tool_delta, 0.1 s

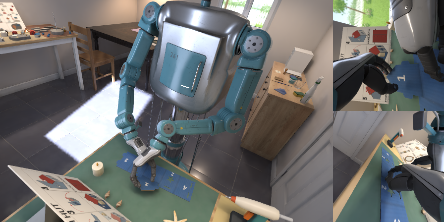R -16 689 495, 9 98 -18, 69 -19 -70, 0, tips 33 78 94, 29 110 121, 5 40 64. L 7 622 371, 22 84 -49, 91 0 41, 40, tips 15 -19 124, 23 -74 125, 6 -75 125. Base. Camera 687, 9 59 80, 99 -14 0

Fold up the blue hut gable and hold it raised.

R499491510506499500500t500500500i497481505m500500500 L504512492509490494485t500500500i500512498m500500500
